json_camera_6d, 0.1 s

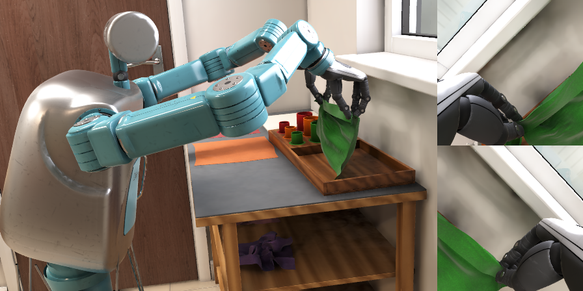R 313 -77 1108, 22 93 29, 96 -26 8, 0, tips 16 37 124, 21 50 125, 6 50 125. L 284 -128 1293, 22 93 30, -96 25 -8, 0, tips 15 -38 124, 21 -52 126, 2 -50 124. Base. Camera 442, -9 -96 -28
{"right": {"position": [0.313, -0.077, 1.108], "rotation": [-0.145, -0.262, 0.954, 0.964, -0.256, 0.076], "gripper": 0.000, "thumb": [0.016, 0.037, 0.124], "index": [0.021, 0.050, 0.125], "middle": [0.006, 0.050, 0.125]}, "left": {"position": [0.284, -0.128, 1.293], "rotation": [0.148, 0.268, -0.952, -0.964, 0.254, -0.079], "gripper": 0.000, "thumb": [0.015, -0.038, 0.124], "index": [0.021, -0.052, 0.126], "middle": [0.002, -0.050, 0.124]}, "base": [0.000, 0.000, 0.000]}

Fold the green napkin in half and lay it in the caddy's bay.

{"right": {"position": [0.292, -0.100, 1.100], "rotation": [-0.145, -0.261, 0.954, 0.971, -0.222, 0.086], "gripper": 0.000, "thumb": [0.019, 0.070, 0.108], "index": [0.019, 0.029, 0.114], "middle": [0.005, 0.040, 0.119]}, "left": {"position": [0.264, -0.150, 1.283], "rotation": [0.148, 0.268, -0.952, -0.971, 0.221, -0.089], "gripper": 0.000, "thumb": [0.020, -0.072, 0.107], "index": [0.019, -0.030, 0.114], "middle": [0.005, -0.040, 0.119]}, "base": [0.000, 0.000, 0.000]}
